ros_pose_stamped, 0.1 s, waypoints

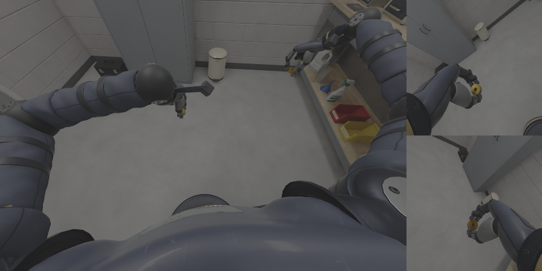R 604 -519 985, 1 0 -100, 90 44 0, 23, tips 15 28 124, 24 65 125, 6 66 125, -10 42 56, -22 41 51. L 452 3 984, 0 0 -100, -98 18 0, 23, tips 16 -26 124, 24 -64 125, 7 -64 125, -10 -43 56, -22 -42 51. Base. Camera 117 -12 1356, 50 -10 -86, -19 -98 0
right_pose: {position: {x: 0.6037, y: -0.5193, z: 0.9845}, orientation: {x: 0.530, y: 0.848, z: 0.000, w: 0.003}}
right_gripper: {position: 0.0228}
right_thumb: {thumb_x: 0.0153, thumb_y: 0.0277, thumb_z: 0.1244}
right_index: {index_x: 0.0238, index_y: 0.0647, index_z: 0.1253}
right_middle: {middle_x: 0.0063, middle_y: 0.0664, middle_z: 0.1253}
right_ring: {ring_x: -0.0098, ring_y: 0.0425, ring_z: 0.0560}
right_little: {little_x: -0.0219, little_y: 0.0414, little_z: 0.0511}
left_pose: {position: {x: 0.4524, y: 0.0025, z: 0.9840}, orientation: {x: 0.639, y: -0.769, z: 0.000, w: 0.001}}
left_gripper: {position: 0.0226}
left_thumb: {thumb_x: 0.0157, thumb_y: -0.0264, thumb_z: 0.1242}
left_index: {index_x: 0.0240, index_y: -0.0637, index_z: 0.1249}
left_middle: {middle_x: 0.0065, middle_y: -0.0643, middle_z: 0.1254}
left_ring: {ring_x: -0.0105, ring_y: -0.0430, ring_z: 0.0559}
left_little: {little_x: -0.0218, little_y: -0.0423, little_z: 0.0510}
base: {forward: 0.0000, left: 0.0000, turn_left: 0.000}

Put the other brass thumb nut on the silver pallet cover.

right_pose: {position: {x: 0.6026, y: -0.5209, z: 0.9842}, orientation: {x: 0.537, y: 0.844, z: 0.001, w: 0.002}}
right_gripper: {position: 0.0084}
right_thumb: {thumb_x: 0.0168, thumb_y: 0.0387, thumb_z: 0.1220}
right_index: {index_x: 0.0233, index_y: 0.0601, index_z: 0.1240}
right_middle: {middle_x: 0.0061, middle_y: 0.0610, middle_z: 0.1234}
right_ring: {ring_x: -0.0099, ring_y: 0.0419, ring_z: 0.0562}
right_little: {little_x: -0.0207, little_y: 0.0396, little_z: 0.0528}
left_pose: {position: {x: 0.4524, y: 0.0016, z: 0.9843}, orientation: {x: 0.639, y: -0.769, z: 0.001, w: 0.002}}
left_gripper: {position: 0.0075}
left_thumb: {thumb_x: 0.0171, thumb_y: -0.0394, thumb_z: 0.1216}
left_index: {index_x: 0.0231, index_y: -0.0596, index_z: 0.1244}
left_middle: {middle_x: 0.0060, middle_y: -0.0570, middle_z: 0.1224}
left_ring: {ring_x: -0.0107, ring_y: -0.0427, ring_z: 0.0559}
left_little: {little_x: -0.0210, little_y: -0.0415, little_z: 0.0513}
base: {forward: -0.0232, left: -0.0005, turn_left: 0.051}
